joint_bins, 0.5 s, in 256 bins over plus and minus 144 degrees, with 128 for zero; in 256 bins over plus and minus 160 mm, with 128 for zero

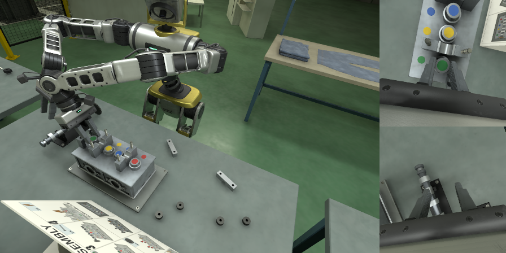R joints 90 69 -97 120 -117 73 66, 456 -302 124, 42 -8 -91, -19 -98 0, 49. L joints 101 -18 -115 48 -74 98 151, 478 -38 145, 0 42 -91, 100 -1 0, 28. Torso joints 414. Base. Camera 788 447 681, -68 -27 -68, -44 89 9

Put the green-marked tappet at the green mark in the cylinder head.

128 128 128 128 128 128 128 114 127 128 127 128 128 127 128 42 128 128 128 128
